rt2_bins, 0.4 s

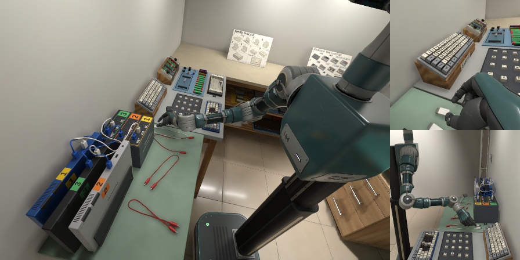R 501 -420 45, 69 -8 -72, -5 -100 5, 10, tips 15 29 124, 15 65 126, 6 44 74, -10 40 66, -21 40 59. Base. Camera 440 329 716, -14 -72 -68, -99 4 16

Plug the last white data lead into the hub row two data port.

0 139 126 116 125 129 126 228 128 128 128 128 128 128 128 128 128 128 128 128 128 128 128 128 128 128
